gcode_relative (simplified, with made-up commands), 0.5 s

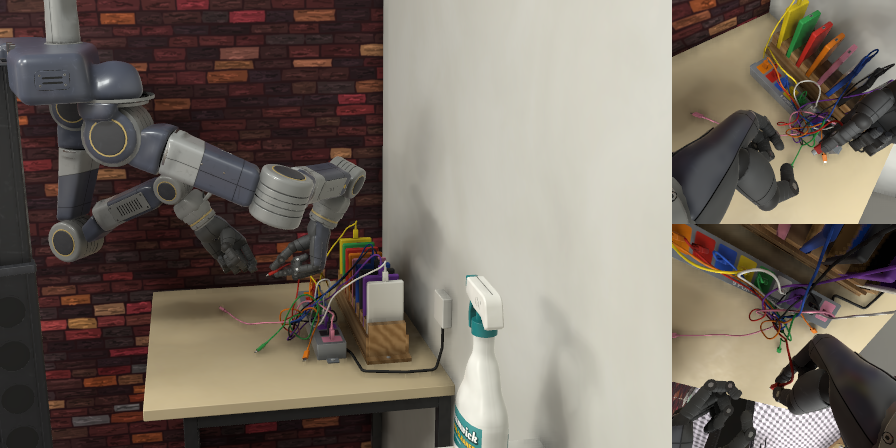R 408 -104 167, -82 37 -44, 34 -30 -89, 0, tips 13 36 125, 16 52 126, 7 45 63, -10 43 56, -22 42 51. L 357 -59 159, 17 -75 -64, -67 -57 48, 10, tips 18 -29 106, 18 -65 108, 6 -43 74, -10 -40 66, -22 -39 60. Base. Camera -204 -1754 739, 40 88 -26, 91 -41 -1

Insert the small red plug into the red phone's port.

T1 G91 G1 X40.2 Y22.0 Z15.0 A4.2 B-22.1 C22.3 S0.6
T2 G91 G1 X0.0 Y0.0 Z0.0 A0.0 B0.0 C0.0 S9.5
